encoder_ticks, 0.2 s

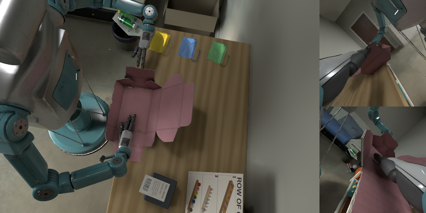R joints 21 36 -31 93 89 -61 -74, 404 -134 757, 4 31 -95, 8 95 31, 30, tips 55 104 74, 27 143 97, 5 154 102. L joints 20 50 -16 91 115 -78 -83, 408 251 861, 2 -46 -89, -4 88 -46, 29, tips 56 -104 74, 27 -144 97, 4 -154 102. Torso joints 292. Base. Camera 501 -336 1919, 3 31 -95, 99 15 8
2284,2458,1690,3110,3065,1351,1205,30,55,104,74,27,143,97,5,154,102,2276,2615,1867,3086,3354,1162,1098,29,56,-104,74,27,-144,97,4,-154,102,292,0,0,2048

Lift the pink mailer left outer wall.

2296,2460,1666,3108,3017,1347,1243,15,56,104,75,26,140,100,6,126,123,2237,2682,1903,3199,3339,1218,1201,29,56,-105,74,27,-144,96,4,-153,102,292,0,0,2048
